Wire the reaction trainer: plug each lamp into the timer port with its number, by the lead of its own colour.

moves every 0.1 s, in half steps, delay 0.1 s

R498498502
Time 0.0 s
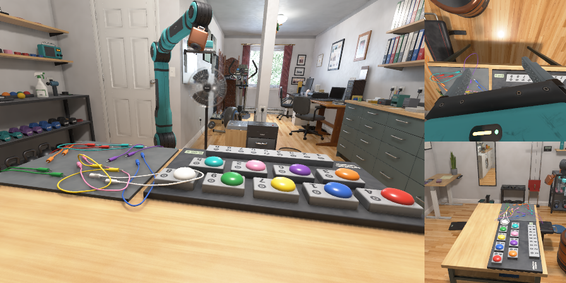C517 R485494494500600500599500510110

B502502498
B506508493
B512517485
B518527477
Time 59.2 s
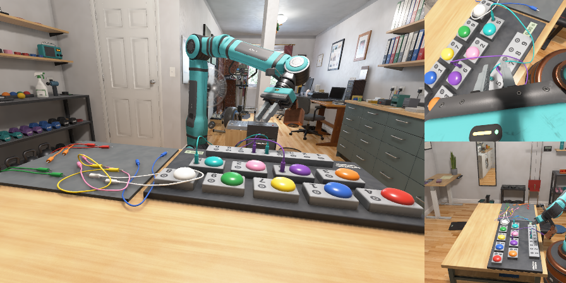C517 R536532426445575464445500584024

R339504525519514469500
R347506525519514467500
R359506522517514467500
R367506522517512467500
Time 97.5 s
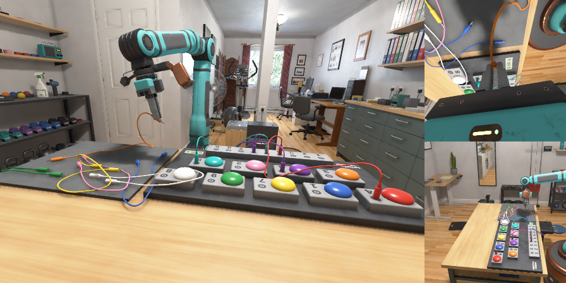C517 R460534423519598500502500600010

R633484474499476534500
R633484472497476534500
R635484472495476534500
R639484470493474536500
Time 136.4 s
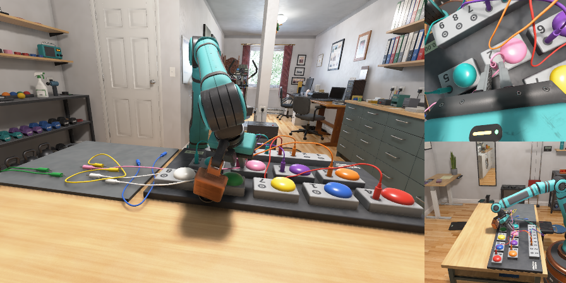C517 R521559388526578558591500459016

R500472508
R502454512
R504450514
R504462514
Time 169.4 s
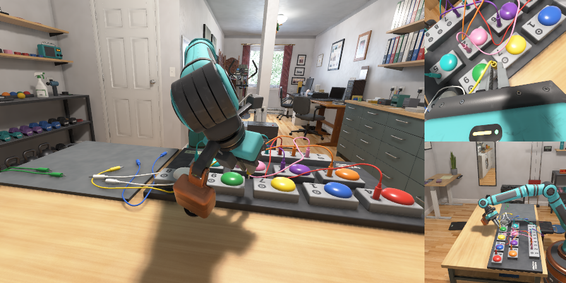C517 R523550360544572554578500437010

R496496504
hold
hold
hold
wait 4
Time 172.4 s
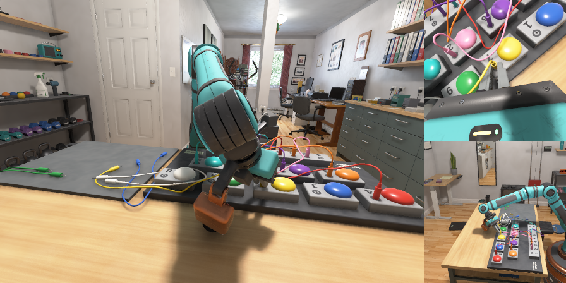C517 R532558360545571554577500437011

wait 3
R500504502
R498496502
R498494502
hold
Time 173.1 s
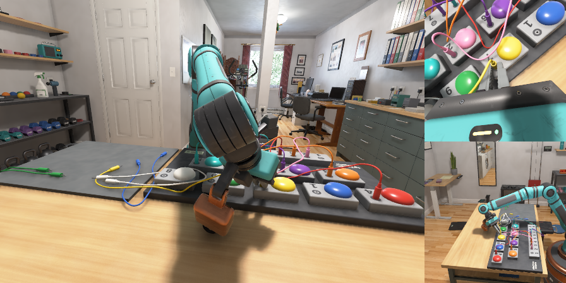C517 R532559360544571554578500437010

hold
R498496502500500500514
hold
R494488496
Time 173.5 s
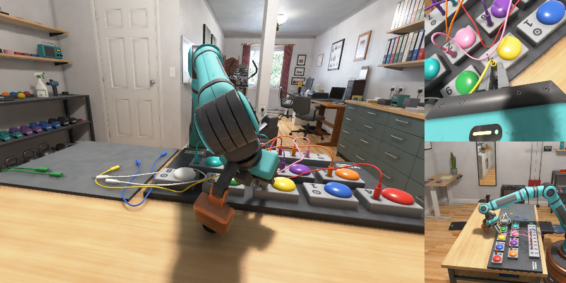C517 R532559360544572554578500437022

R488476488498500502500
R481450481492500506500
R479422479484498510500
R482394487473492521500
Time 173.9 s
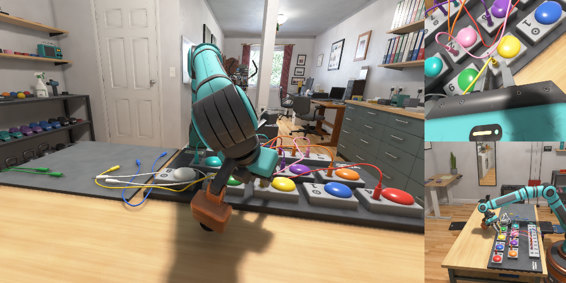C517 R530554358543574553578500437024

R480376499461480529500
R456382515457460529500
R425398528459442523500
R393436539466424515500
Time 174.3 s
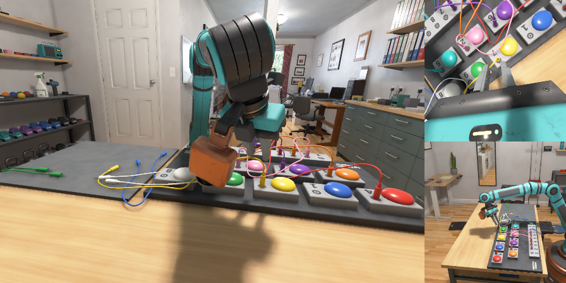C517 R525535358524589540586500448024

R379464544472414509500
R377486548476408505500
R379496546476404501500
R383500546478402497500
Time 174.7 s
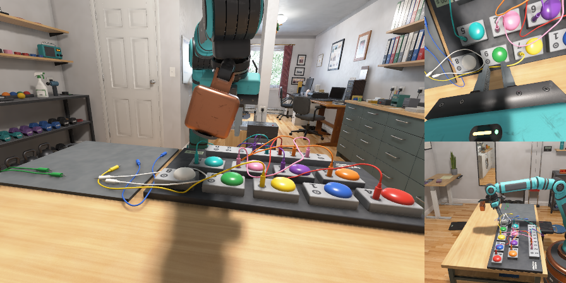C517 R505529364502595530600500495024

R387500543478400495500
R391500541478400493500
R393500541478400489500
R397500539480400485500
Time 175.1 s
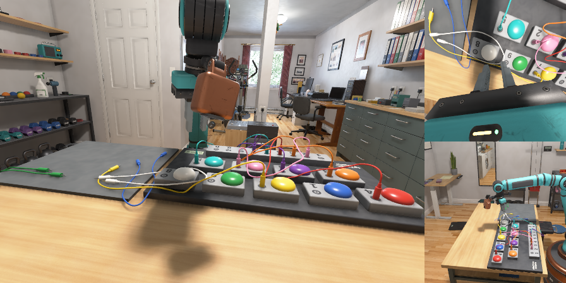C517 R487530371492599515586499551024

R397500539483400483500
R397500539485400480500
R397500539489402480500
R395500541493402478500
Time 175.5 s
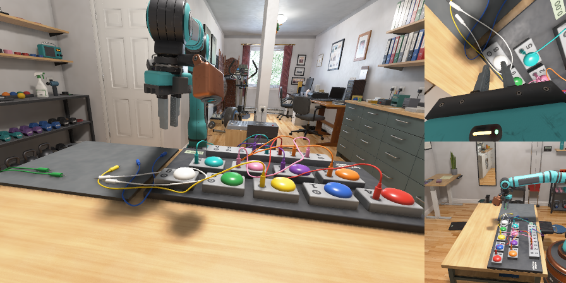C517 R469530378498600502543499590024

R395500541497402478500
R391502541499402476500
R389504543503404478500
R387518543505406478500
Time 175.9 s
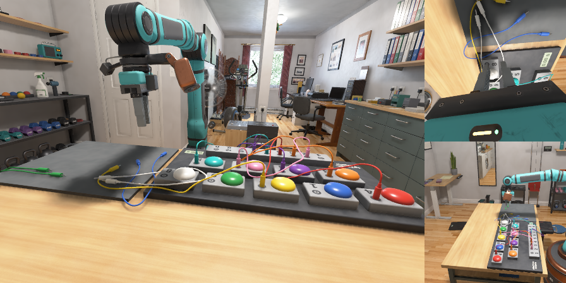C517 R451531384511599502487500599024

R389536543509410480500
R401564539515416476500
R417586533521424473500
R443596524529440471500
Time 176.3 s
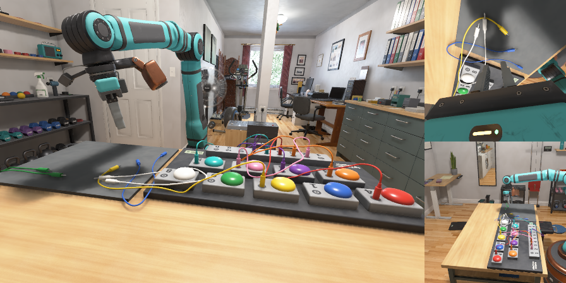C517 R433538391520597515439501579024

R464590515531456473500
R482570511525474481500
R492550506516488490500
R498526504508496496500
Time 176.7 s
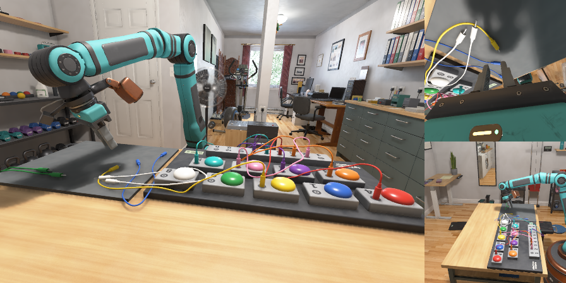C517 R427553394528589535421501562024

hold
hold
R500498502
R500498502
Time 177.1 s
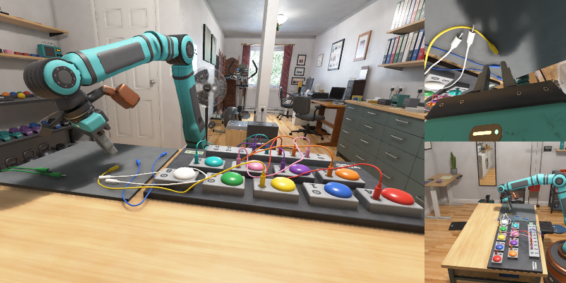C517 R426555394529588537421500561024

hold
hold
R502498500
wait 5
R500490502500502500500
R500480502500508500500
R500480502500530500500
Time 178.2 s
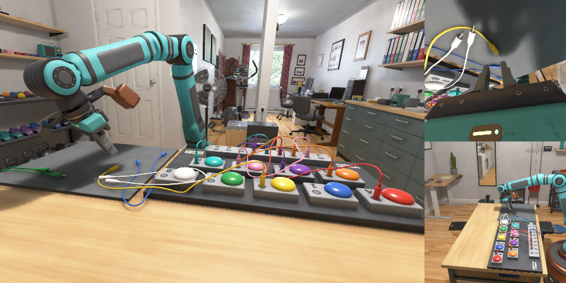C517 R427555394529588537421500561024

R500484502498556502500
R500492502498584502500
R500494502496602504500
R502494502496614506500
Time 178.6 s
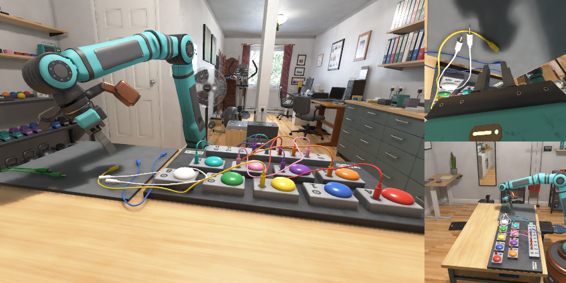C517 R427552394539589525446499584024

R502494502496618508500
R502494500498620510500
R500494500500618512500
R500496500502618512500
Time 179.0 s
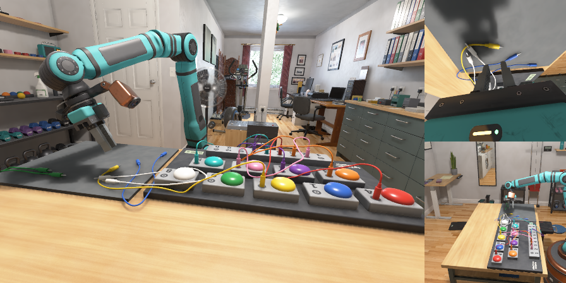C517 R427552394542591496511499599024

R500496502502618512500
R500496502504620512500
R500494502506618510500
R500494500506616508500
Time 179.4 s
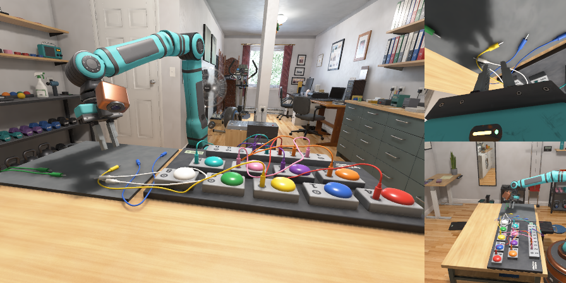C517 R426552394525594475573499569024

R500496500506612506500
R500496500506610506500
R500496502504608504500
R500494502502608502500
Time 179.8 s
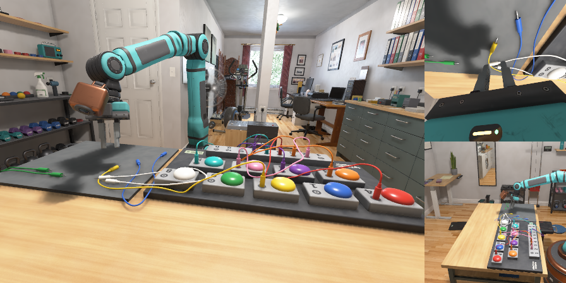C517 R426551393504596471600499510024

R500496502500608502500
R500496502500608502500
R500496502498608502500
R500496502496608504500
